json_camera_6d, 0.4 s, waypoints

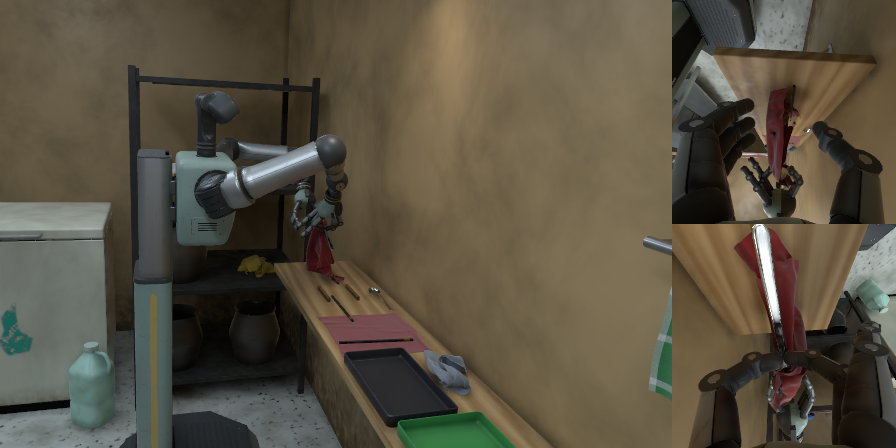R -42 24 2115, -20 75 63, -95 1 -31, 0, tips 0 -10 128, 23 89 140, 0 7 130, -23 94 137. L -113 -1 2329, 14 92 -37, 96 -3 28, 67, tips 0 43 145, 23 -42 147, 0 -42 147, -23 -42 146. Base. Camera 691, 6 -97 -23
{"right": {"position": [-0.042, 0.024, 2.115], "rotation": [0.241, 0.664, -0.708, -0.950, 0.013, -0.311], "gripper": 0.000, "thumb": [0.000, -0.010, 0.128], "index": [0.023, 0.089, 0.140], "middle": [0.000, 0.007, 0.130], "ring": [-0.023, 0.094, 0.137]}, "left": {"position": [-0.113, -0.001, 2.329], "rotation": [-0.246, 0.394, 0.886, 0.959, -0.031, 0.280], "gripper": 0.067, "thumb": [0.000, 0.043, 0.145], "index": [0.023, -0.042, 0.147], "middle": [0.000, -0.042, 0.147], "ring": [-0.023, -0.042, 0.146]}, "base": [0.000, 0.000, 0.000]}

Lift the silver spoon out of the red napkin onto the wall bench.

{"right": {"position": [-0.042, 0.024, 2.115], "rotation": [0.241, 0.664, -0.708, -0.950, 0.013, -0.311], "gripper": 0.000, "thumb": [0.000, -0.009, 0.127], "index": [0.023, 0.094, 0.136], "middle": [0.000, 0.003, 0.127], "ring": [-0.023, 0.094, 0.137]}, "left": {"position": [-0.099, -0.003, 2.273], "rotation": [-0.154, 0.758, 0.634, 0.957, -0.045, 0.287], "gripper": 0.069, "thumb": [0.000, 0.045, 0.145], "index": [0.023, -0.043, 0.147], "middle": [0.000, -0.043, 0.147], "ring": [-0.023, -0.043, 0.146]}, "base": [0.000, 0.000, 0.000]}
